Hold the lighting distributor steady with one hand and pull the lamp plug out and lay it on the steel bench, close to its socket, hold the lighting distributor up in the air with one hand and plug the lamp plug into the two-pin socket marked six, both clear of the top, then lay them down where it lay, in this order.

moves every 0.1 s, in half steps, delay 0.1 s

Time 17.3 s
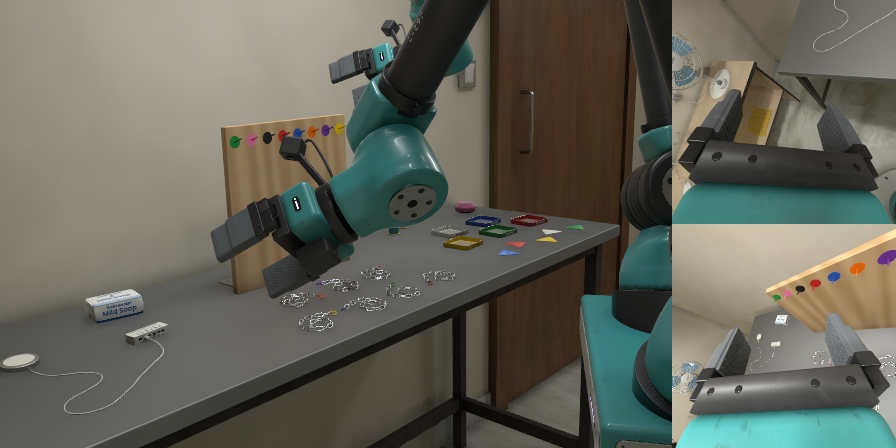C513 R502510584409530529540548578094 L471553439413548511542561567094

hold
R494502498 L495502508
R485504491502502498500 L491504519502502498500
R465510481504506494500 L477510542506506498500
R448516472507508490500 L463516565510510497500
R432524465509512487500 L454524587514510495500
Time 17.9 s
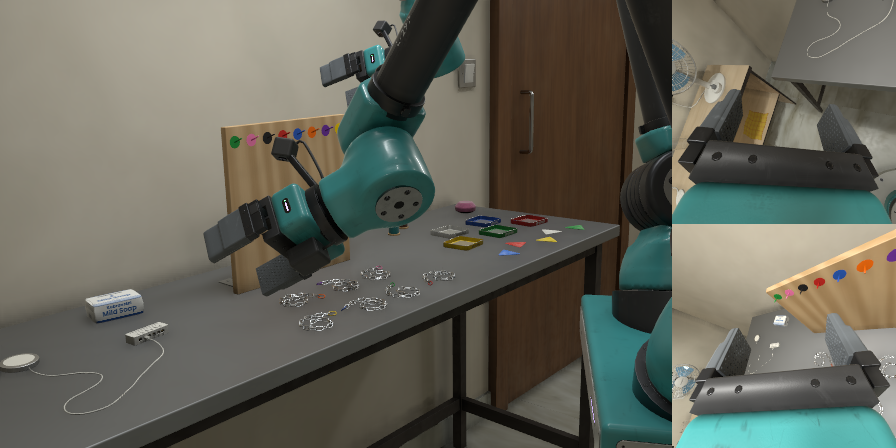C513 R495512580411533533545544578094 L466556448414549517546558568094

R425526458511516485500 L449526599516510495500
R419532458509516481500 L446528602516512495500
R423532458508516477500 L447528598516510495500
R429530461506518474500 L451528595516508495500
R431530461504518472500 L451528591516508495500
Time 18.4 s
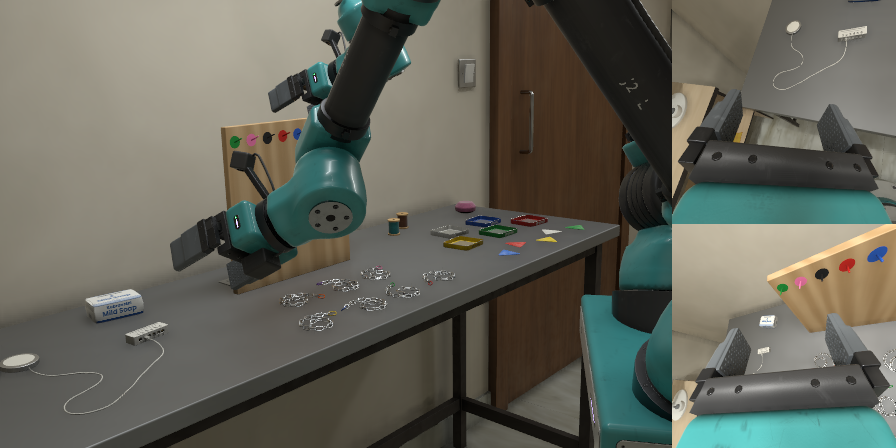C513 R474520569426545550564527572094 L452563474419549531554545571094

R435532463500516470500 L454528587516506495500
R438534465498516470500 L456530581517506493500
R442534466494514468500 L458528577517504493500
R444534464491510465500 L460530575515504493500
R450534468487508465500 L463530571515504493500
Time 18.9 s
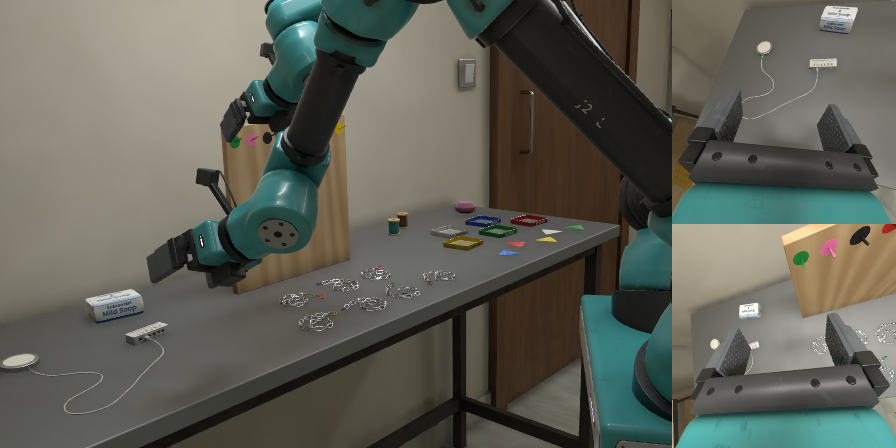C513 R458529558451566557579506562094 L440571497424549542560530574094

R452536468482506467500 L465530564515502493500
R454536471478502466500 L467530562515502493500
R458534471474498466500 L470530558515502491500
R462534471470494468500 L472530552513500491500
R464536471466492467500 L474530548513500491500
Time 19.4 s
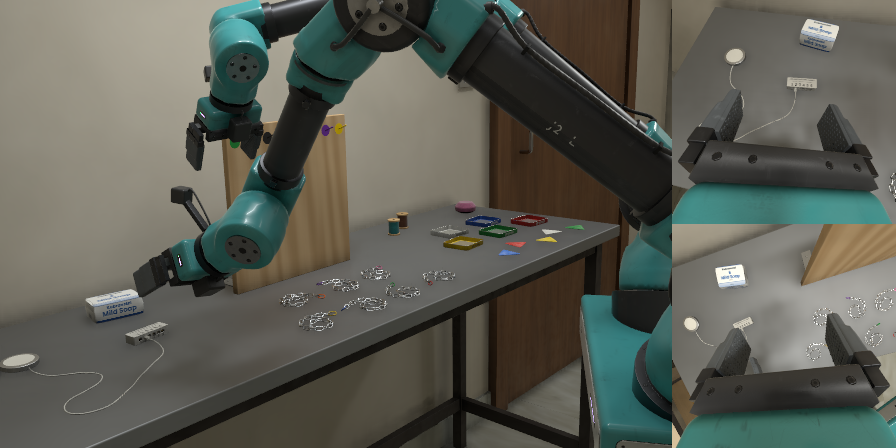C513 R446538549477588541578492562094 L431580513428549549563516576094

R468536474464488469500 L477532546513500491500
R470534474462482473500 L479534541511500491500
R475530480461482479500 L483530535509500491500
R481526483467482484500 L486524525509500491500
R489518489477486490500 L491516517506500494500
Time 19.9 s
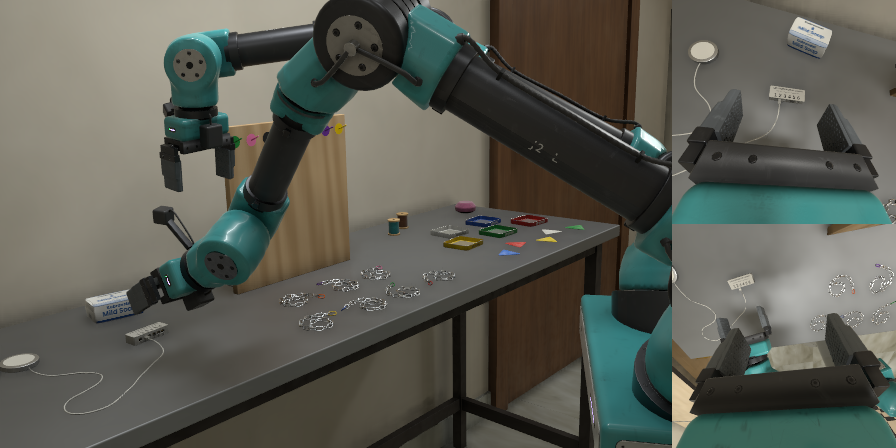C513 R439546543497600507566497575094 L425588523432550554563502577094

R493512491484492495500 L495512508502498496500
R496506498492496497500 L498504504
hold
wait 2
L500500500
L500500500502500500500
